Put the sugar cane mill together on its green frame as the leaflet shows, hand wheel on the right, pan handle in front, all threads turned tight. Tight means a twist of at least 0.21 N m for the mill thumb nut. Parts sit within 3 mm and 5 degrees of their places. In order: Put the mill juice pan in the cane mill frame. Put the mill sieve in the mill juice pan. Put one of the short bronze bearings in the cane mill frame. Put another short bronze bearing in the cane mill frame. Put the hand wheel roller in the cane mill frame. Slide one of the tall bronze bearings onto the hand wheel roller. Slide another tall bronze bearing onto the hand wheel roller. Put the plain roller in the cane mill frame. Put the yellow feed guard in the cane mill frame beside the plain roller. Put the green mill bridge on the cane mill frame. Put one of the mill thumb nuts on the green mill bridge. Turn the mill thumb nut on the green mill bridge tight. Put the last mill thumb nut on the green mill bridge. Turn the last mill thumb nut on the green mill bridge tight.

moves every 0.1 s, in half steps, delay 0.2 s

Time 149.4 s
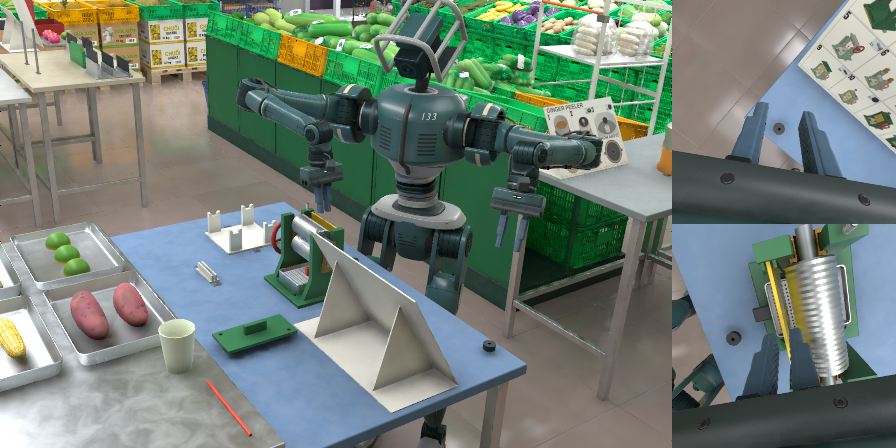C523 R497694726510599487417501445012e440631788 L600675628480591462412500547031e660640704

hold
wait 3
R500502500
hold
hold
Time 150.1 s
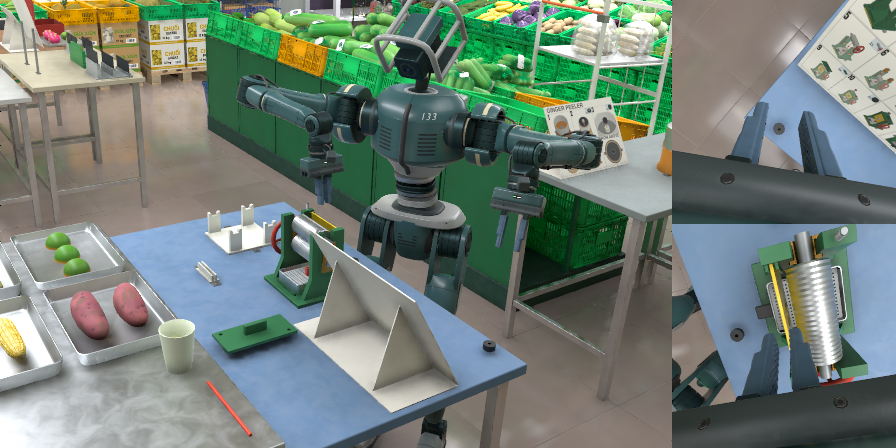C523 R497690726510599487416501445012e441629788 L600675628480591462412500547031e660640704

hold
B501502503
B504508513
B509516526
B513524538
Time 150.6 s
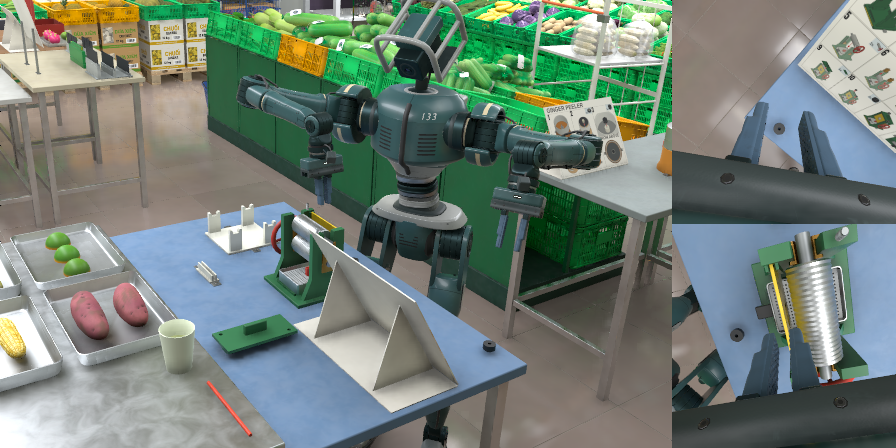C523 R497691726510599487417501445012e441629788 L601675628481591462412501547031e661640704

B515528545
B516530548
B515528545
B513524538
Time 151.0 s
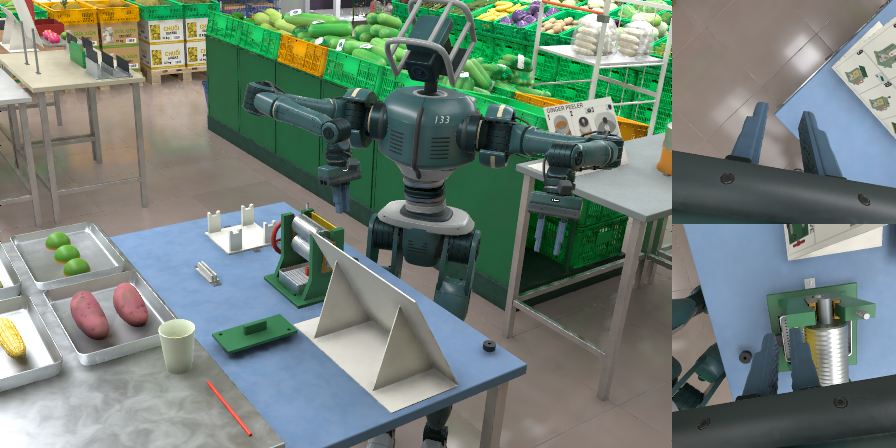C523 R512691710511599488423501436012e450629766 L625675624485591461407501537031e677640706

B509517528
R498500502 B504508514
hold
hold
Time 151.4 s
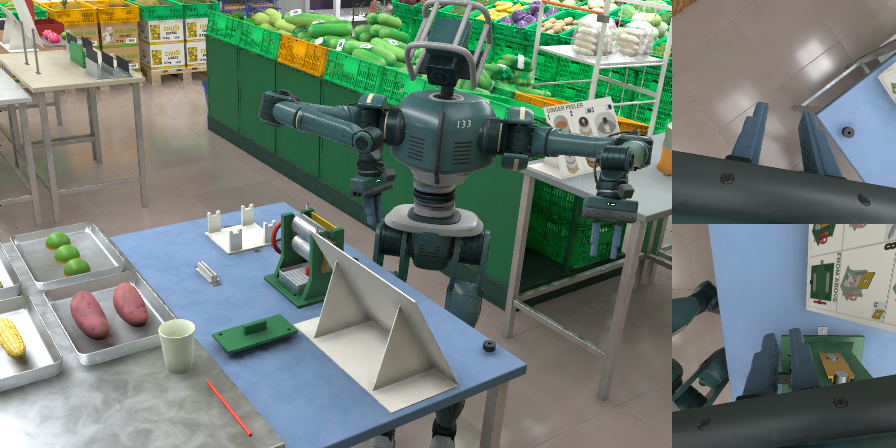C523 R531691694512599490431501428012e462629742 L654676622489591459403500526031e695640710

hold
hold
hold
hold
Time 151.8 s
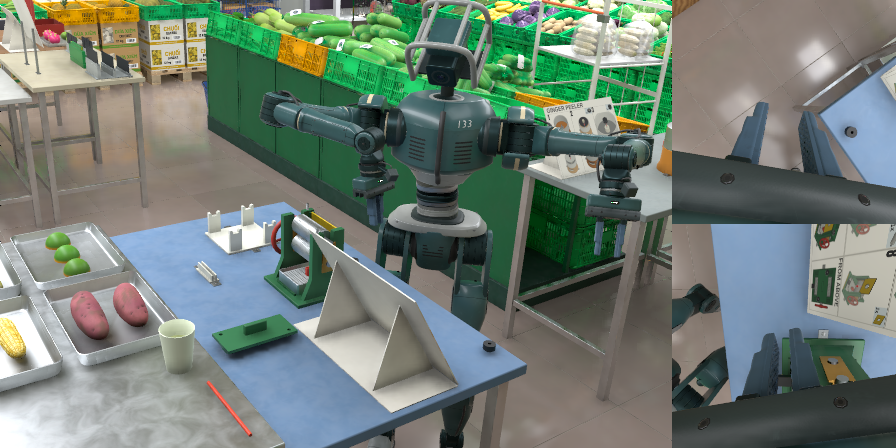C523 R531691694512599490431501427012e463629742 L654675623490591459403501525031e696640710

hold
hold
R492500500500504500532
R446502500498520500500
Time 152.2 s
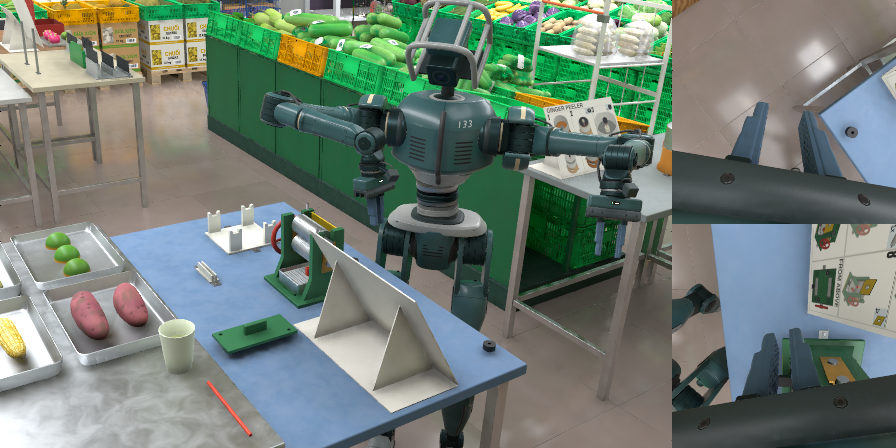C523 R532691694512599490432501427012e463629741 L655675623490591459403500525031e696640710

R396506500498538500500
R372506500498546500500
R372506500498548502500
R376506498498548502500e474518571
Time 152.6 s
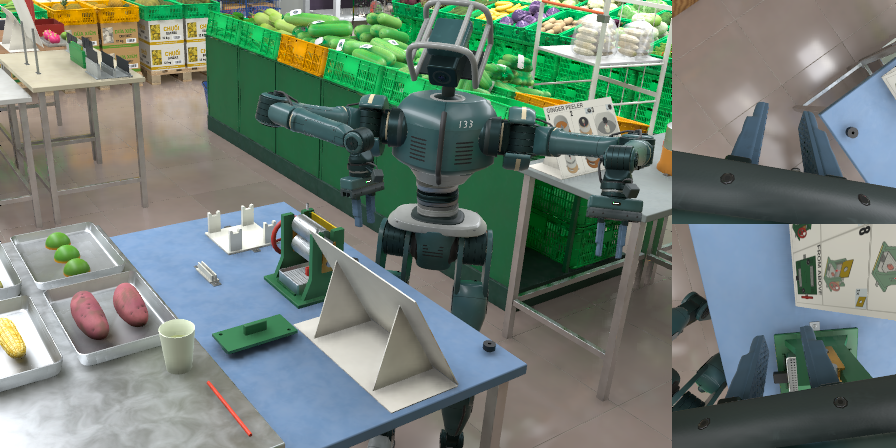C523 R520691693511599487421501438036e457632749 L655675623490591459403500525031e696640710

R380506492496548502500e482514561
R387504478496546502500
R399504459498546502500
R414502435498546502500
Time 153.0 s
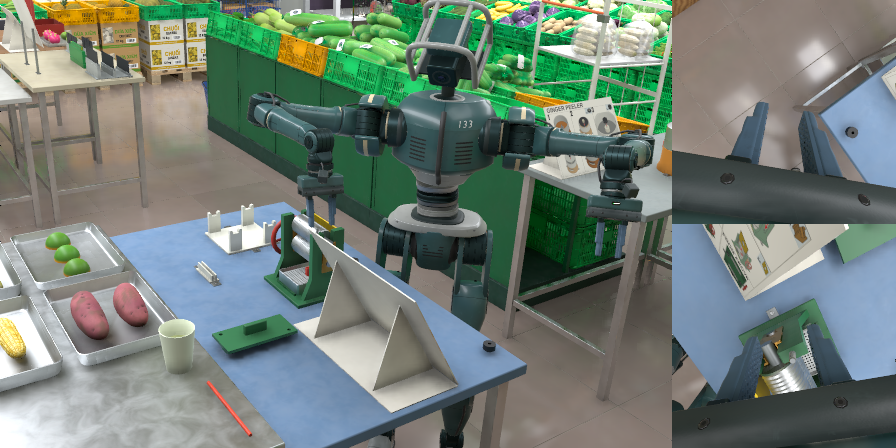C523 R493692692505598482404499471044e450637766 L655675623490591459403500525031e696640710

R425500415498548502500
R437500402496546502500
R444502394496546502500e535488413
R448506394496548502500e545490404
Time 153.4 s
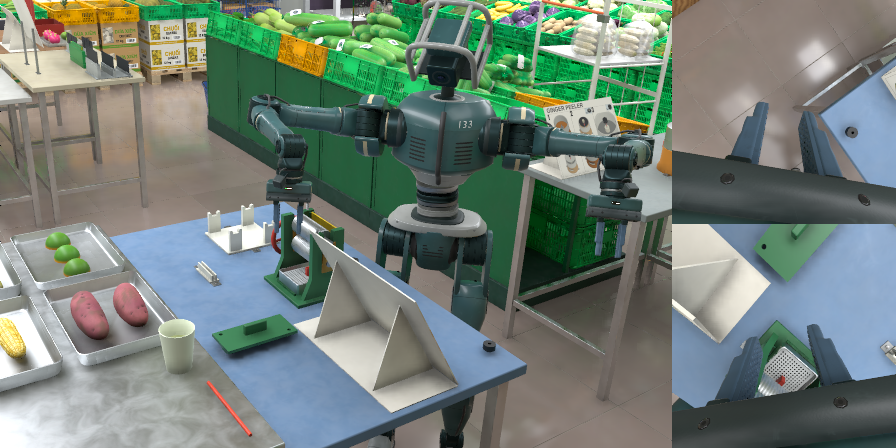C523 R473693678497598481400499507044e452637760 L655675623490591459403500525031e696640710

R453516400496546502500
R461536419496546502500
R472558441496546502500
R483584463494546504500
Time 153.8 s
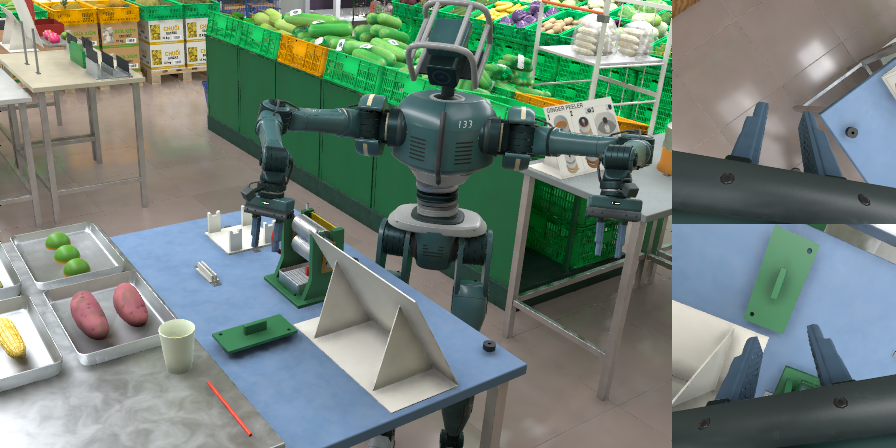C523 R461695655490598481409498541044e461636741 L655675623490591459403501525031e696640710

R491604480494546504500
R498618492496546502500
R500614498496544500500
R502570500496526500500
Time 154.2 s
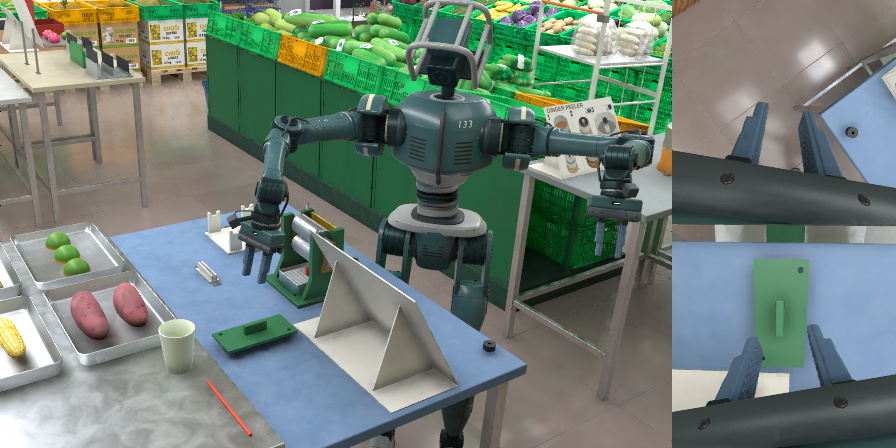C523 R456712646482597484429499571044e469645729 L655675623490591459403501525031e696640710

R502522500498508502500
hold
hold
hold
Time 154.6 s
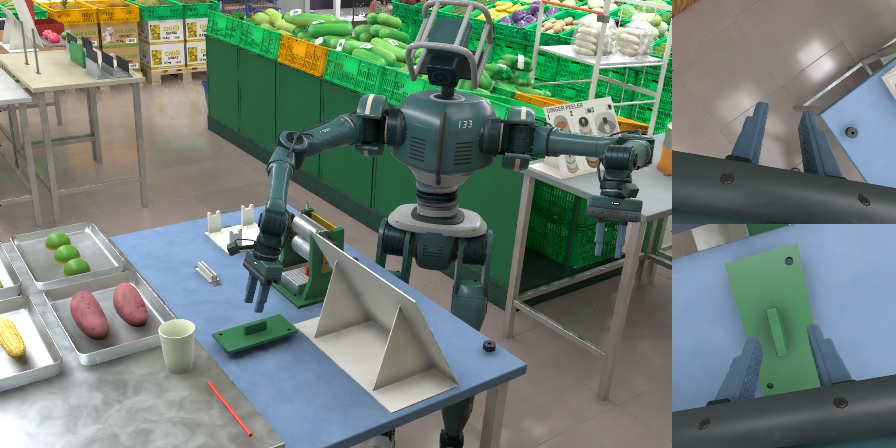C523 R456728646478597486446500584044e473653726 L655675623490591459403500525031e696640710

hold
hold
R498498500
hold
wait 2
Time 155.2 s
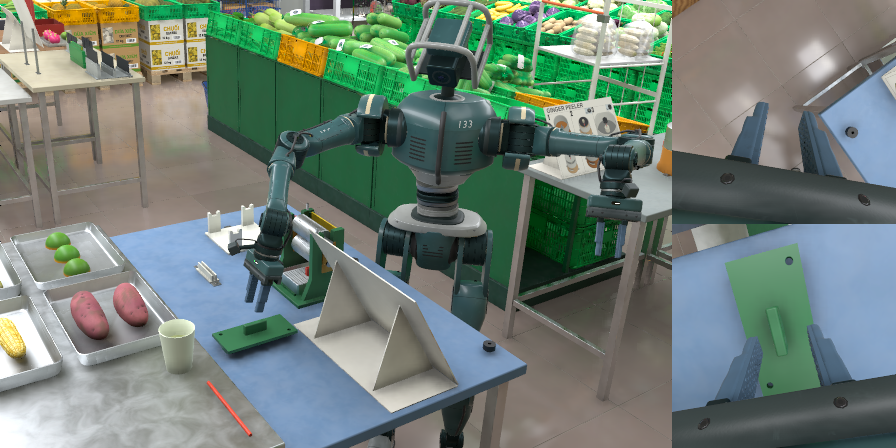C523 R456728646478596486446500584044e473653726 L655675623490591459403500525031e696640710

R504526492
R508552486500498500500
R508556488
R504544492
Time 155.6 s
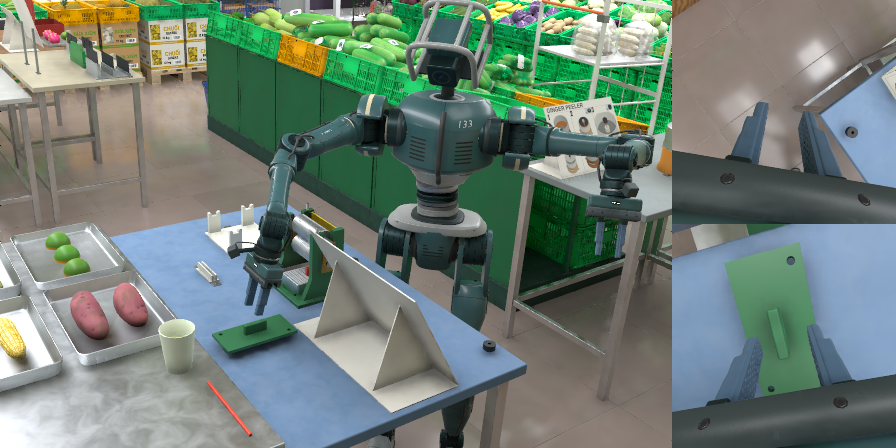C523 R457732645478597486446500584044e474654725 L655675623490591459403500525031e696640710

R502536496
R500528498
R498516498
hold
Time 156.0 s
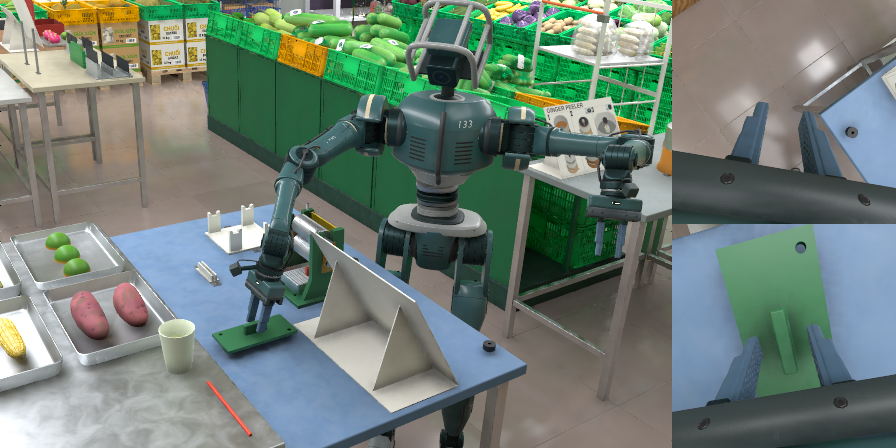C523 R457741644478597486445500584044e479662721 L655675623490591459403500525031e696640710

R500500500
R500500502500500500460
R498500500500500500460
R500500500500500500460
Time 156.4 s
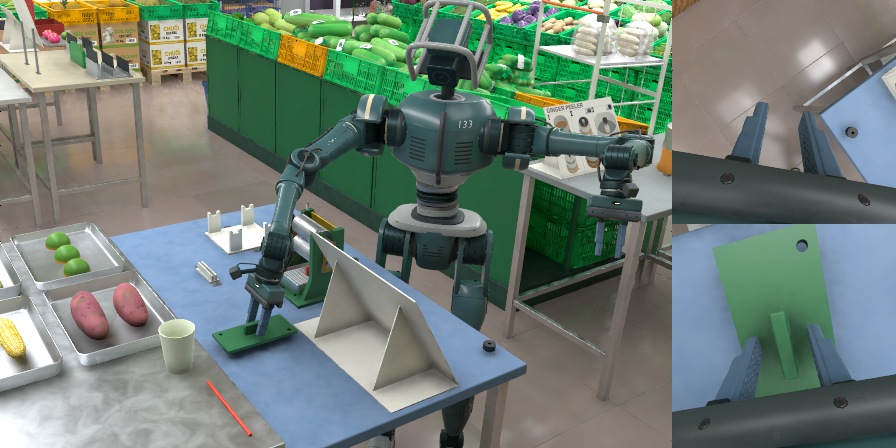C523 R457742643478597486445500583044e480663721 L655675623490591459403500525031e696640710

R502500500500500500466
hold
hold
hold
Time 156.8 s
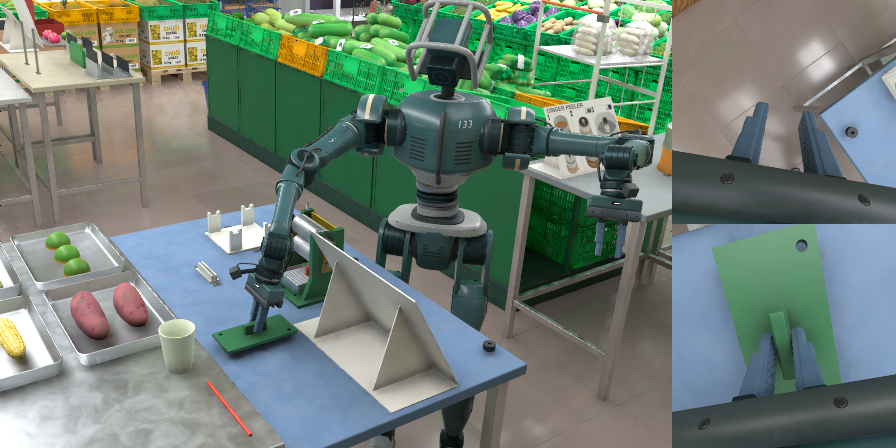C523 R457742643478596486445500584014e480663721 L655675623490591459403500525031e696640710

hold
R500496500
R500476500
R500456500
R500460498
R500480500
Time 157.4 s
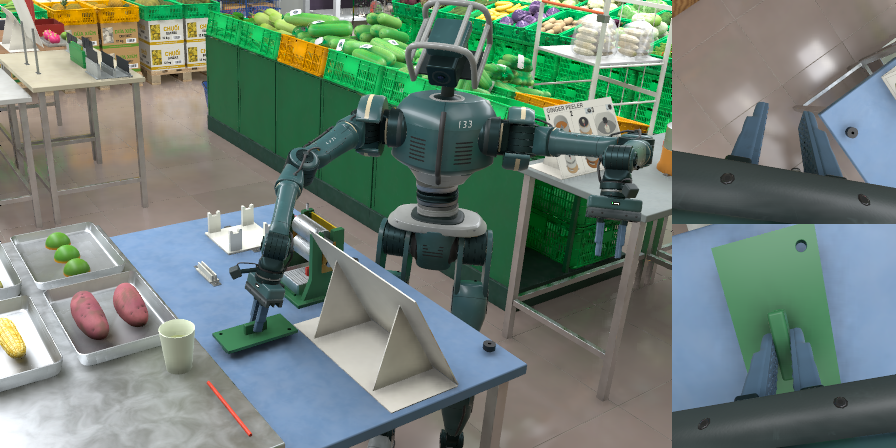C523 R457741644478597486445500583014e479662721 L654675622490591459403500525031e696640710

hold
hold
hold
B498497497
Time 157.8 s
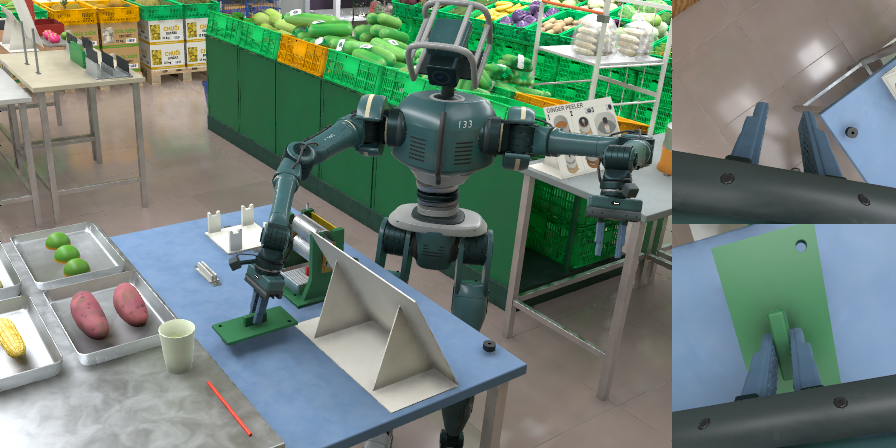C523 R457736643478597486445500583014e478659722 L655675623490591459403500525031e696640710

B494491492
B489485486
B485479480
B482474476
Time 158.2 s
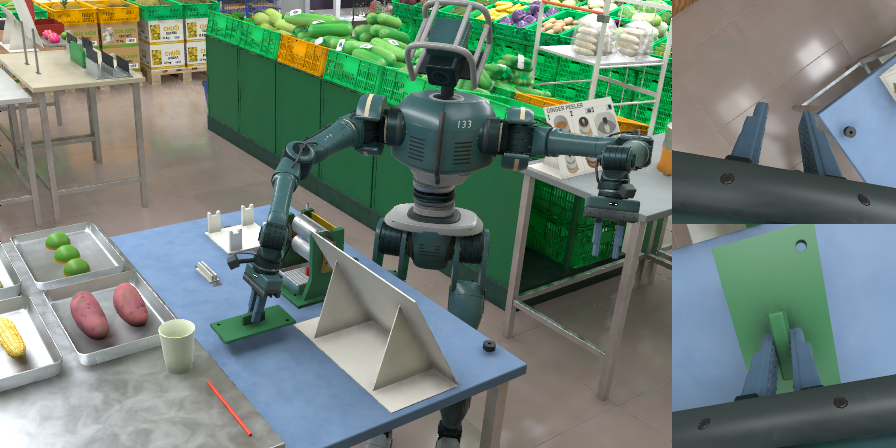C523 R455736646478597486446500584014e476659725 L652676623489591459404500526031e694640710

B479471473
B477469470
B475467468
B475467469
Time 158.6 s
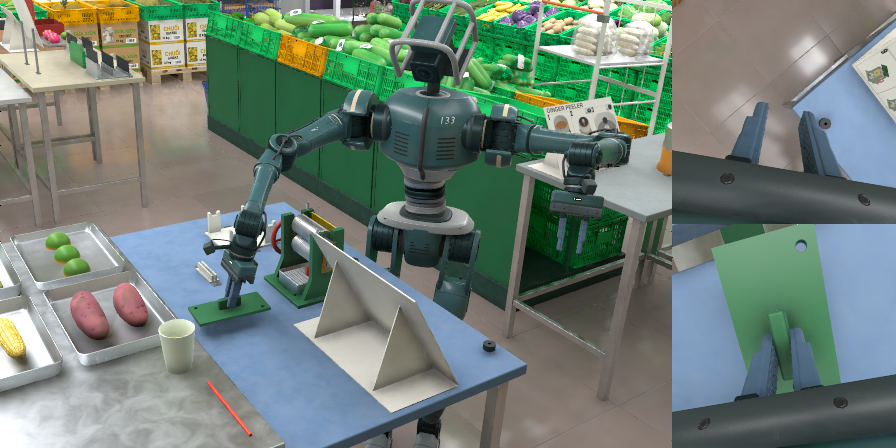C523 R436736665477597488452500588014e463659742 L631676629486591460406500533031e679640713

B476467469
B478469471
B480473474
B483477478
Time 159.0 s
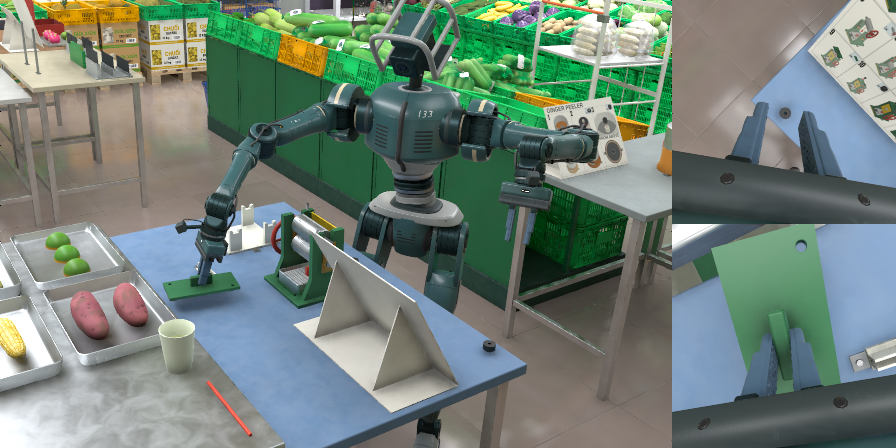C523 R413736695476597490461500592014e448659768 L604675639483591461409501542031e660640718

B486481482
B491487487
B495493493
hold
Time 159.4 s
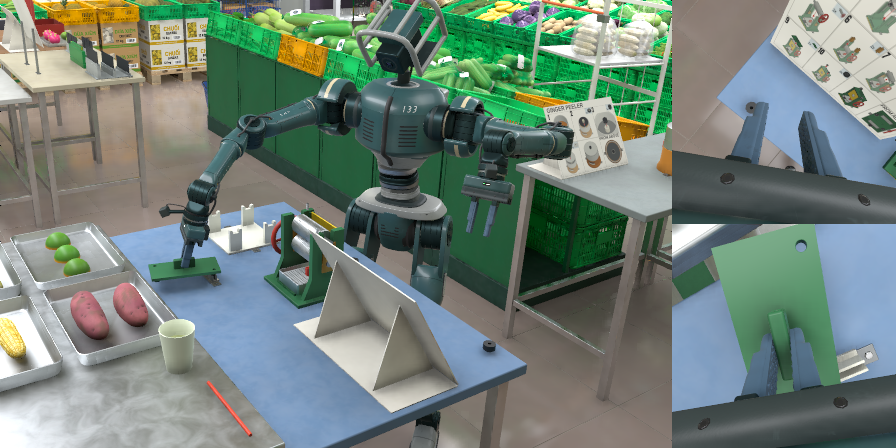C523 R399736717475597491467500595014e438659788 L585675648480591463412501548031e646640722

hold
hold
hold
hold
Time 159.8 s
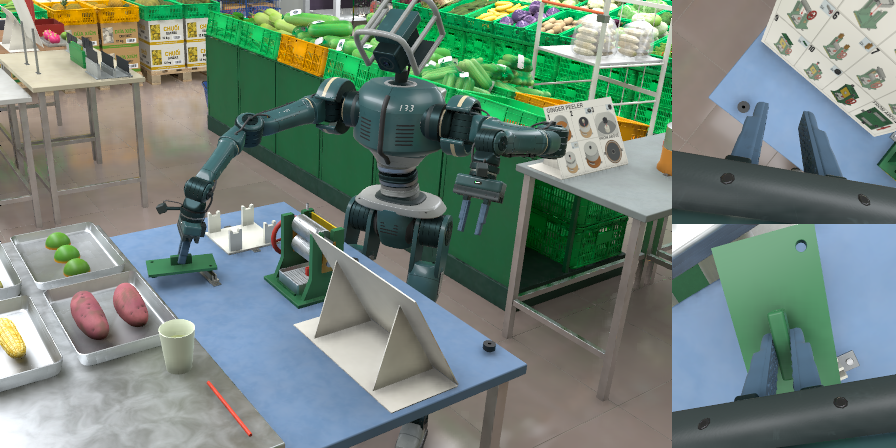C523 R397736720475597492468500595014e437659791 L582675649480591463413501549031e644640723

R526466497500478500500
R550436492500454500500
R558422492500448500500
R558426494500448500500
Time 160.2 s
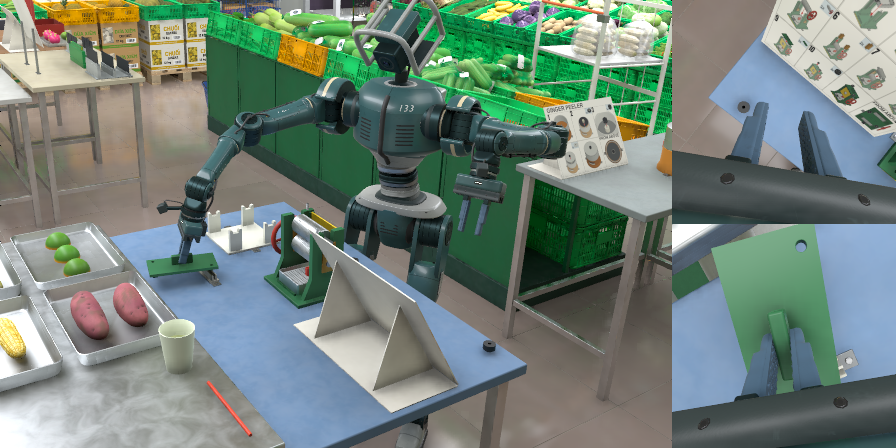C523 R399734720476597490462500593014e435657793 L582676649480591463413500549031e644640723

R560430492500446500500
R564434492500446500500
R568436494500448498500
R572440494500448498500
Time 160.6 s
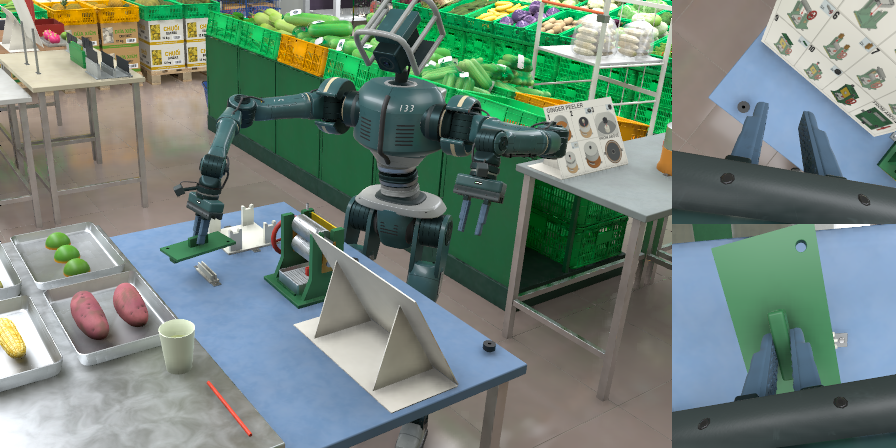C523 R411719719481596481429500570014e429646802 L582675649479591463413500549031e644640723

R576446493500448500500
R580450493500448500500
R582454493500448500500
R582456493498448500500
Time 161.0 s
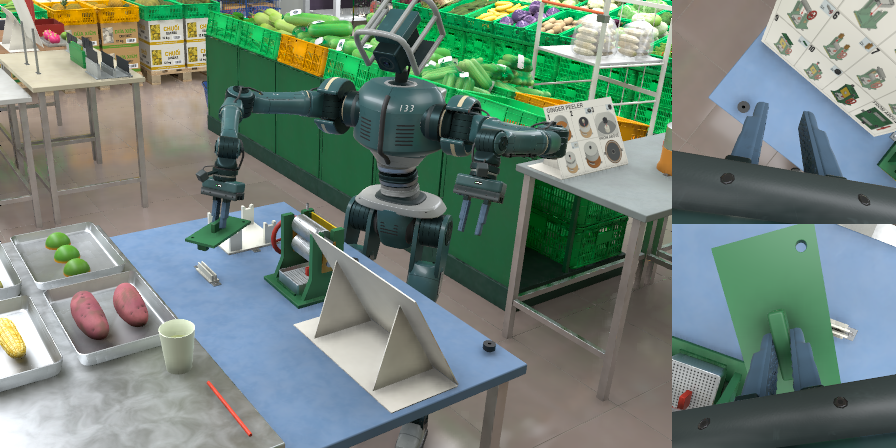C523 R427706718490596476407500536014e428641806 L582675649479591463413500549031e644640723

R586456493498448500500e508478490
R584456493500448500500
R584456495500448500500
R584458495500448500500
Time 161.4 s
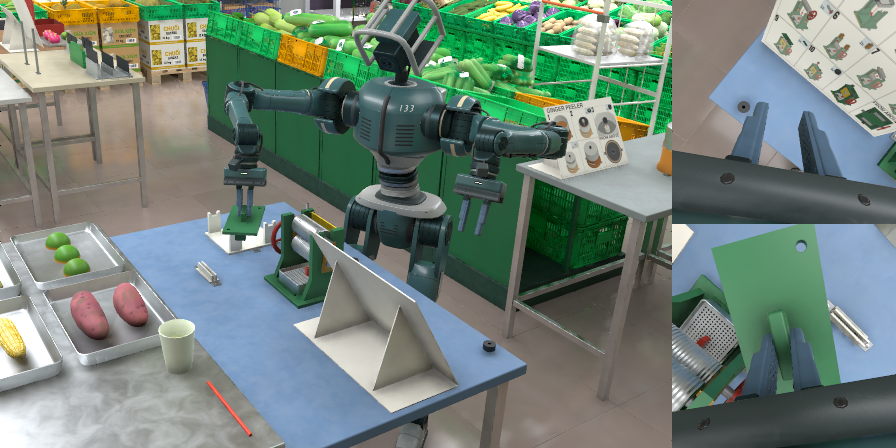C523 R445697717501596473400500496014e429637805 L582675649479591463413501549031e644640723

R586456495500448498500
R580460497500452498500
R548474498498470500500
hold
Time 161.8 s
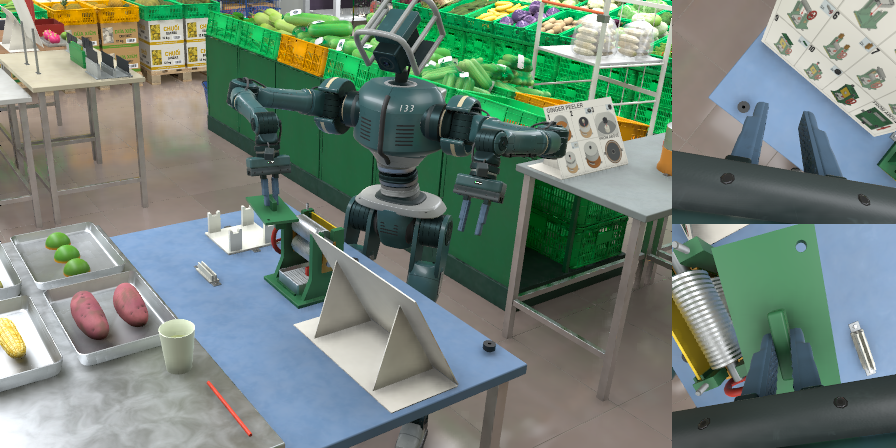C523 R464688717511596476410500457014e432634801 L582675649479591463413501549031e644640723

hold
hold
hold
hold
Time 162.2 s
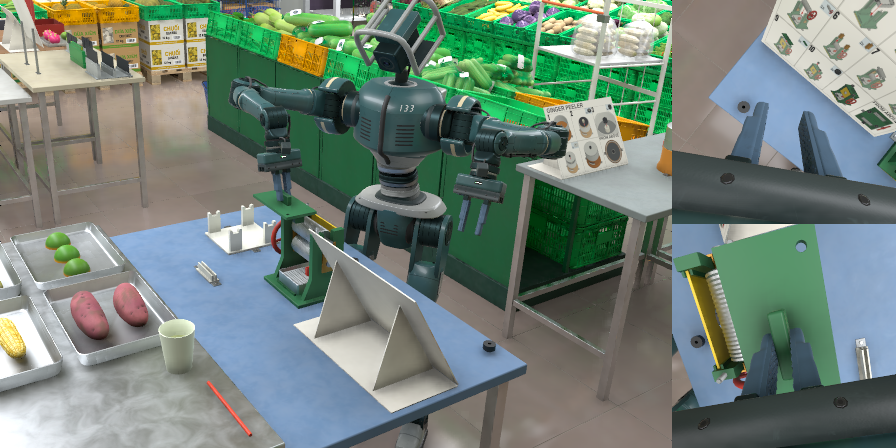C523 R470685717514596477416500445014e433633799 L582675649479591463413501549031e644640723

R502496500
hold
R502496500
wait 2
R530496503
R558496506
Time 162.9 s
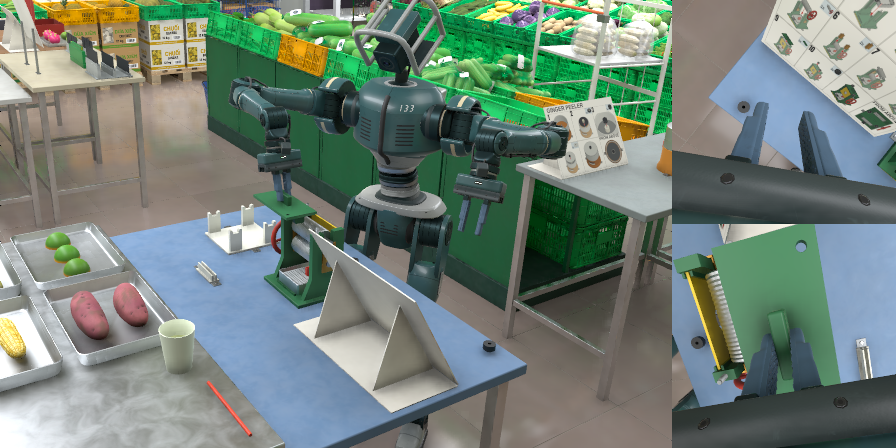C523 R470685717514596477416500446014e433633799 L582675649479591463413500549031e644640723

R570496508500498500500
R566496510500498498500e515486481
R556506508
R540516507
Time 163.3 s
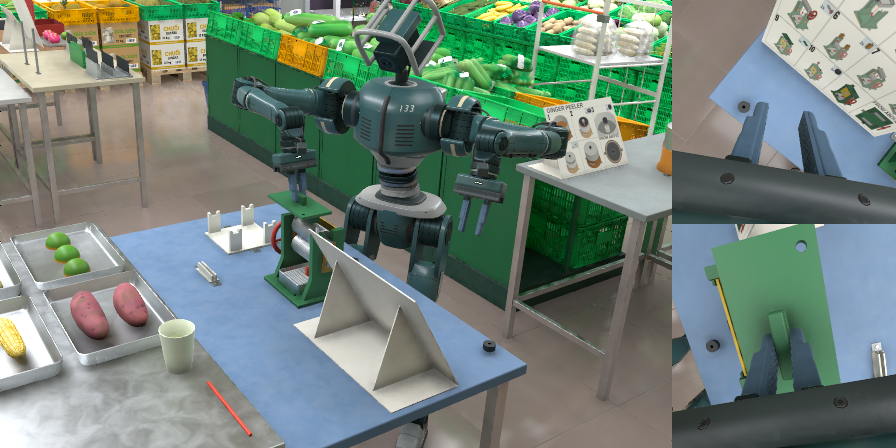C523 R482685718515596477416500445014e435632796 L582675649479591463413500549031e644640723

R522528505
R506530502
R500522500
R500510500
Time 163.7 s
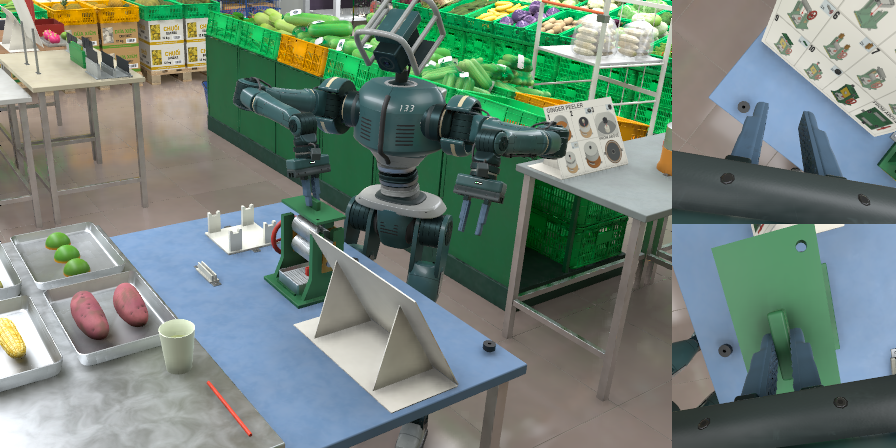C523 R490690720515596477416500445014e437632793 L582675649479591463413500549031e644640723

R500506500
R500508500
hold
hold
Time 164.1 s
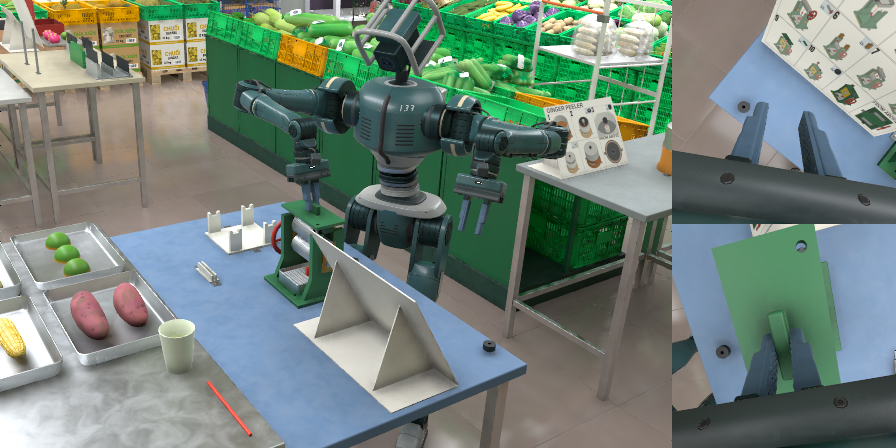C523 R490693719515596478416501445014e437634793 L582675649479591463413500549031e644640723

R500504502
R500500502
R498500502
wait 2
R498498498
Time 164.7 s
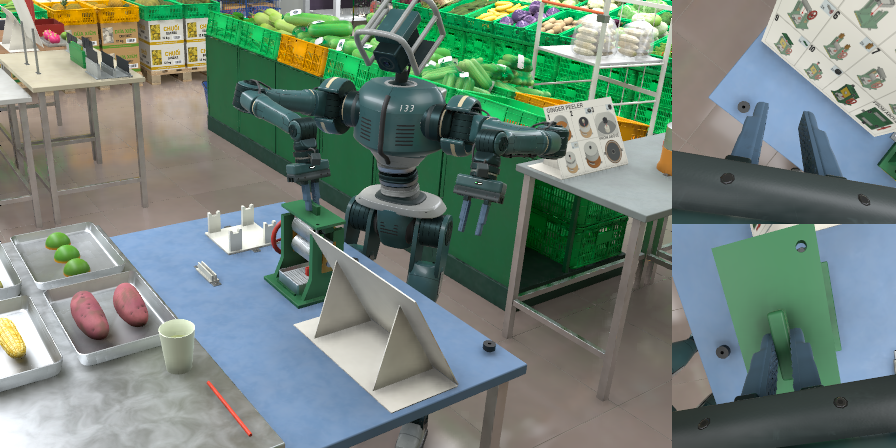C523 R489693720515596478416501445014e437634793 L582676649479591463413500549031e644640723

hold
R500494498
R502496498
R504496498
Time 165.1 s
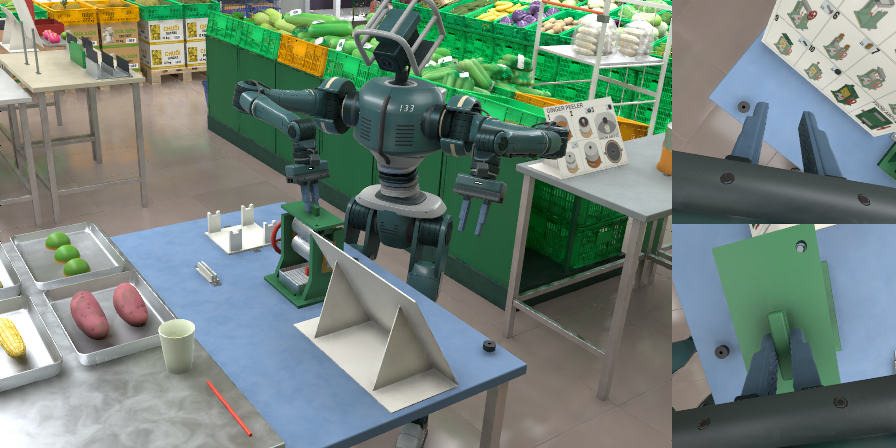C523 R489693720515596478417501445014e437634793 L582675649479591463413500549031e644640723

hold
R506496498
R506496500
R506494502
R502494502
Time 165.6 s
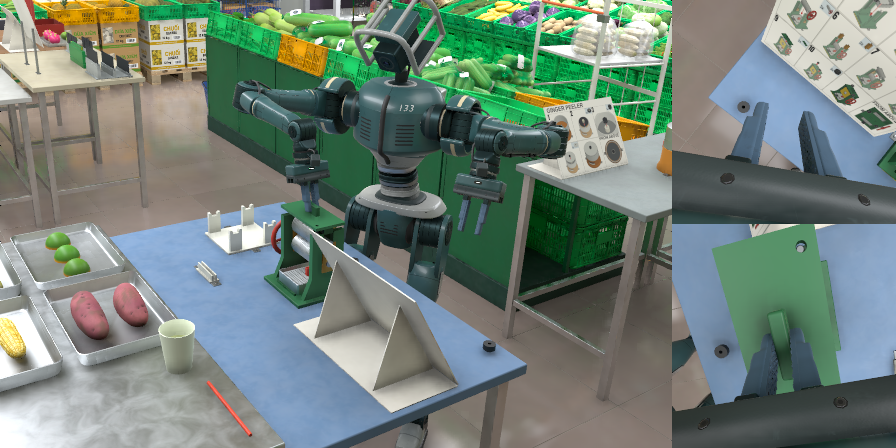C523 R489693720515596478417500445014e437634793 L582675649479591463413501549031e644640723

hold
R500496500
hold
R500500500
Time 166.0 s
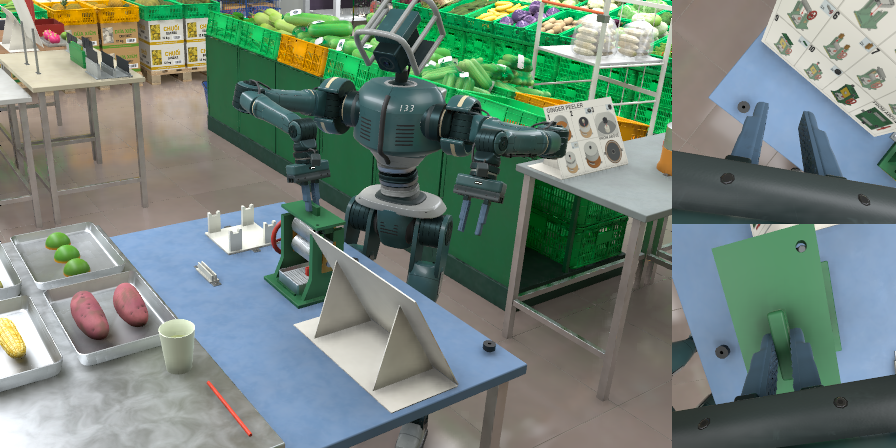C523 R489693720515596478417500445014e437634793 L582675649479591463413500549031e644640723

R500504498
hold
hold
hold
R502506500
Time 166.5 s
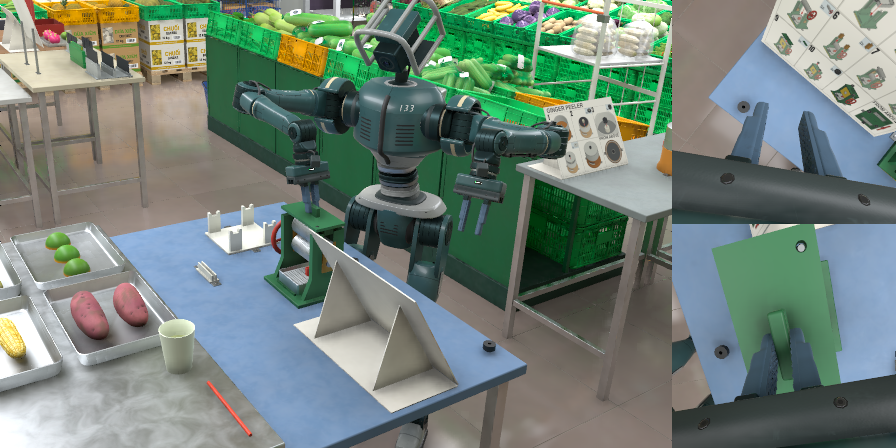C523 R489694720515596478417501445014e437635793 L582675649479591463413500549031e644640723

R502514500
R502516500
R500510500
R500504500
hold
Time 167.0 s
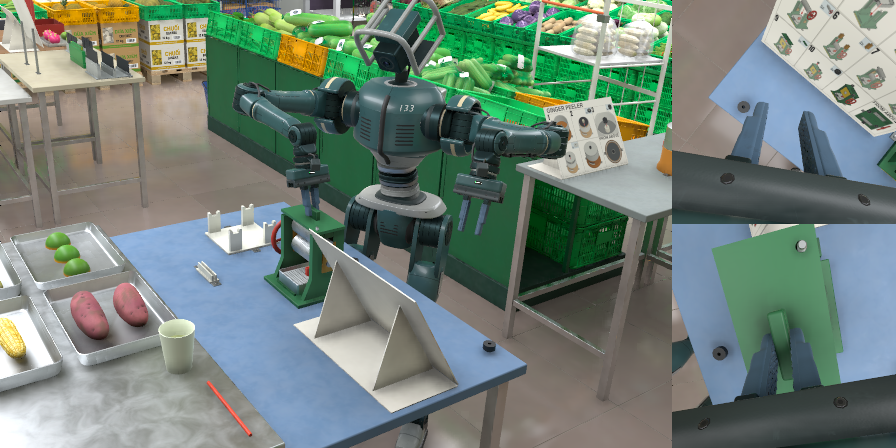C523 R489697720515596478417501445014e437636792 L582675649479591463413500549031e644640723

hold
R502502500500500500516
hold
hold
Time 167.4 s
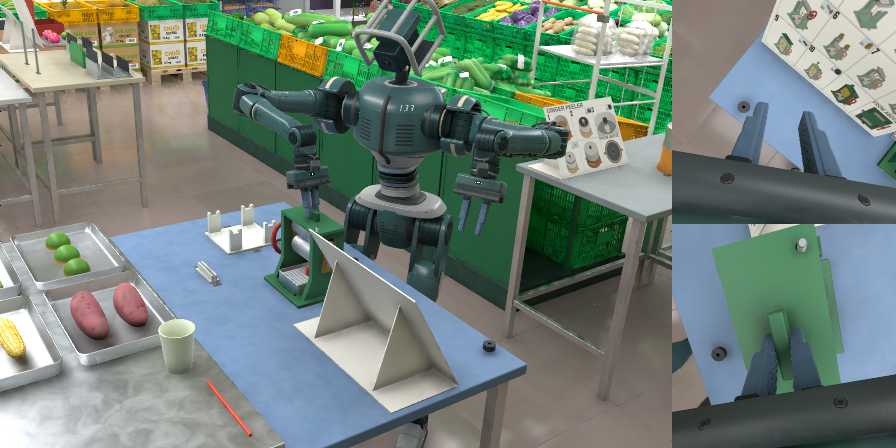C523 R489698720515596478417500445014e437636792 L582675649479591463413500549031e644640723

hold
R498492502
R500476500
R500456500
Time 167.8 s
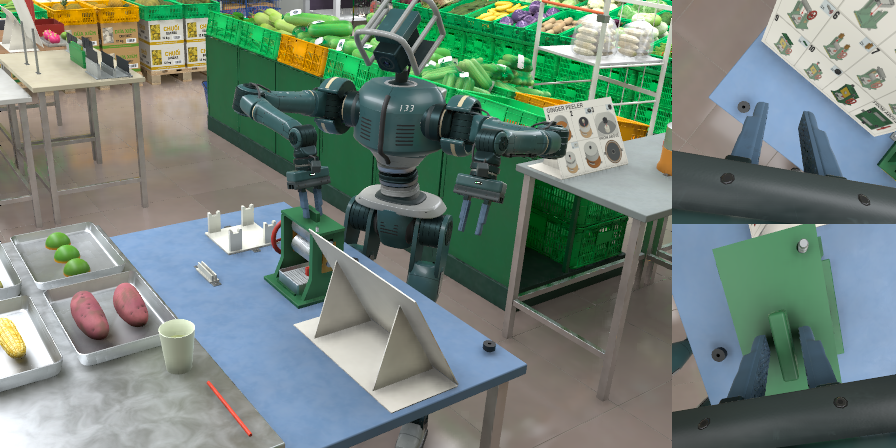C523 R490698720515596478417500445030e437636792 L582675649479591463413500549031e644640723

R500442502
R500450500
R500476500
hold
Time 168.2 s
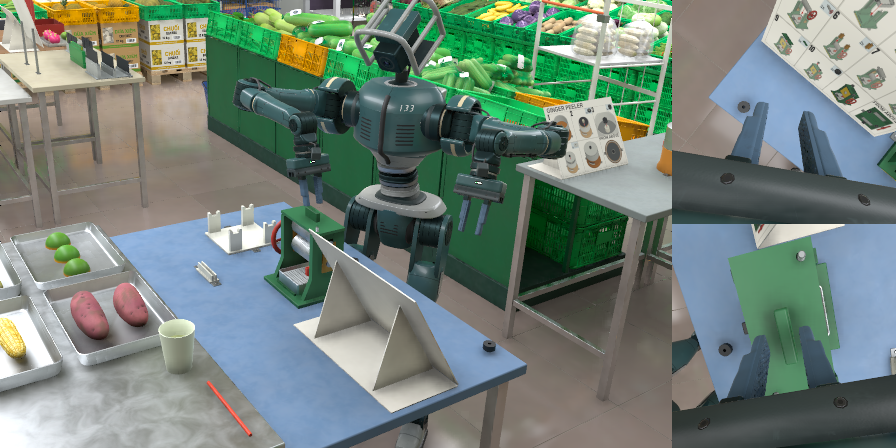C523 R490687720515596477417500445030e437633793 L582675649479591463413500549031e644640723

hold
R535506535502490504528e504484502
R572514570506480508500
R583522581508478508500
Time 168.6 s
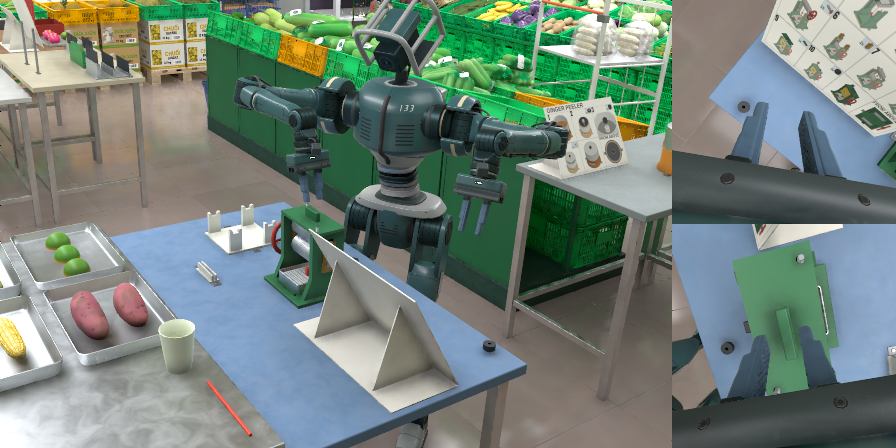C523 R490686721515596478417500444030e437631793 L582675649479591463413500549031e644640723

R577530577508478508500
R564546568508478510500
R554562556510478510500
R544580545510478508500
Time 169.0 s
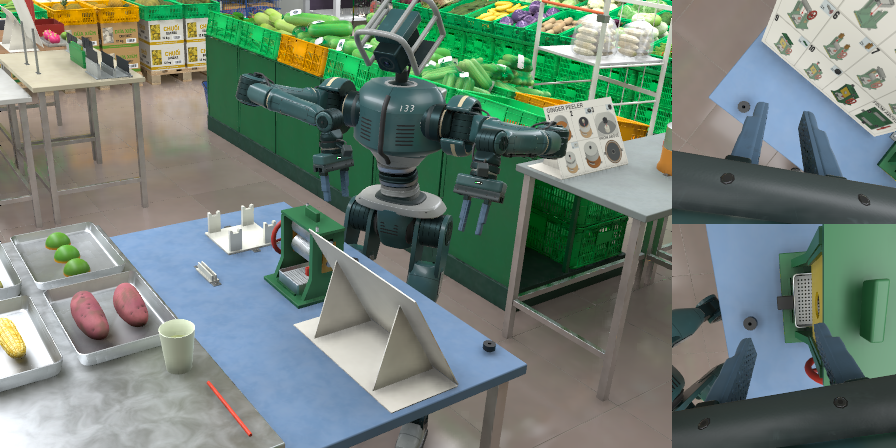C523 R507692738511598485428498431058e440628792 L582675649479591463413500549031e644640723

R533596535508478508500e529532459
R527608529508478508500
R523610527508478510500
R523612527508478510500
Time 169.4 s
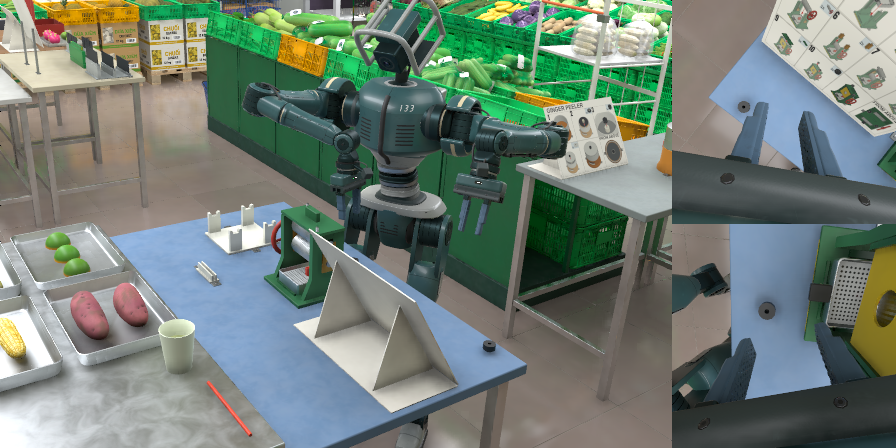C523 R515711748506600494441498419058e446633783 L582675649479591463413501549031e644640723

R521602523506478508500
R513564516504486504500
hold
hold
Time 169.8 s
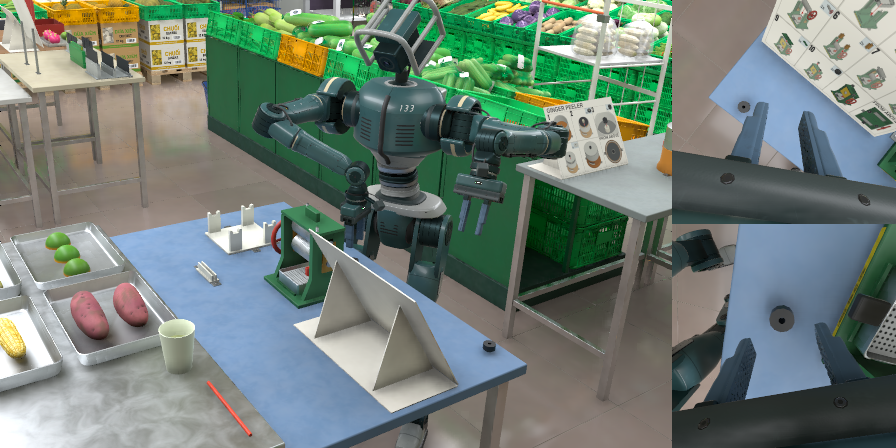C523 R520734754500600500455500411058e454646774 L582675649479591463413500549031e644640723

hold
hold
hold
R498528500
R496552502
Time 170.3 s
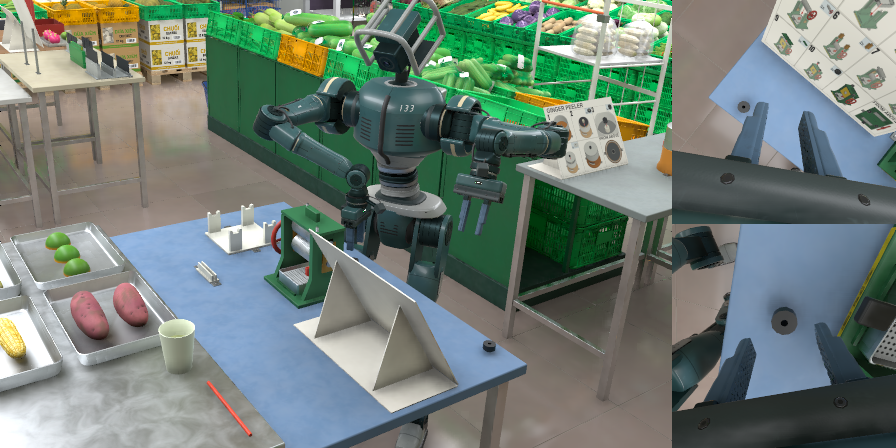C523 R520734754500600500455500411058e455648774 L582675649479591463413500549031e644640723

R496554502
R496546502
R498536502
R500528502
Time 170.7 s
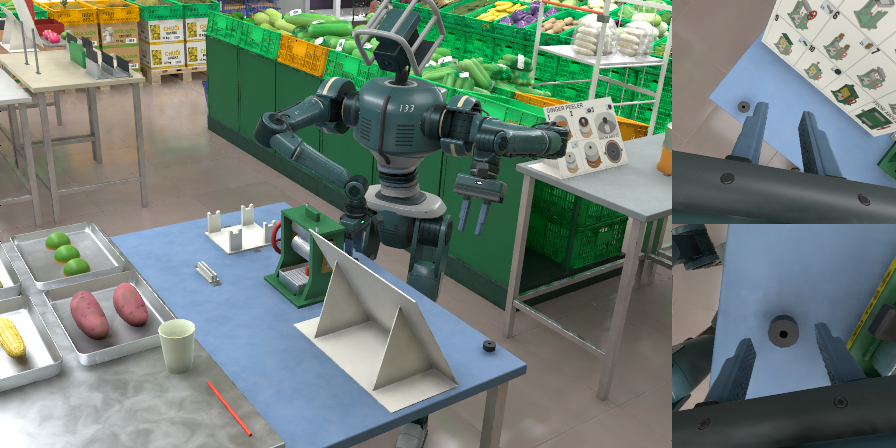C523 R519744754500600500455500411058e455653774 L582675649479591463413500549031e644640723

R500516498
hold
hold
R500498500500500500460
